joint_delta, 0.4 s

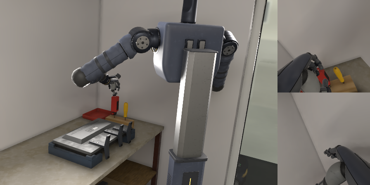R joints 32 18 -21 141 27 -76 78, 472 -22 646, 31 86 -40, 93 -20 30, 96, tips 15 -12 123, 21 106 124, 4 106 125, -13 107 122, -28 104 102. L joints 8 55 -29 103 77 -28 -16, 508 232 281, 17 -36 -92, -82 46 -33, 16, tips 17 -25 106, 17 -69 108, 6 -43 74, -10 -40 66, -21 -39 59. Torso joints 927. Base. Camera -1270 589 794, 93 -26 -27, -25 -97 7

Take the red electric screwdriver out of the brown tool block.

R498501500500501502499500 L729389401351390296506500t500501501m500500500l500500500 B500500500
